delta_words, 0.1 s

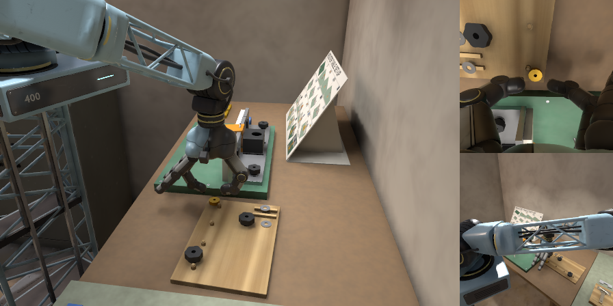R -43 468 754, 0 100 0, -98 0 18, 34, tips 0 -30 158, 30 123 158, 0 27 160, -30 124 158. Base. Camera 518, 0 44 90, 100 1 0

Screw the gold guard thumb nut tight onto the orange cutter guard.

R right 1 down 8 away 1 close 1t500501500i500502499m500500500r500502499 B500500500
